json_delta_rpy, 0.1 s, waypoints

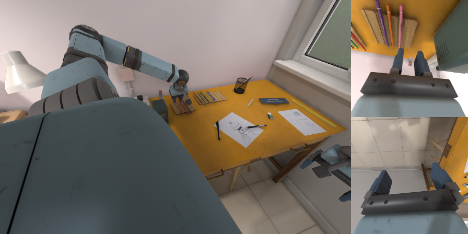R 587 52 182, 0 0 -100, 0 100 0, 94. L 416 703 113, 3 33 -94, -99 10 0, 28. Camera 103 75 602, 32 67 -67, 90 -43 0

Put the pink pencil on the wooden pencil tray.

{"right": {"position": {"x": 0.1, "y": 0.5, "z": -0.1}}, "left": {"position": {"x": -3.6, "y": -2.9, "z": 0.9}, "rotation": {"roll": -0.1, "pitch": 0.1, "yaw": -0.5}}}
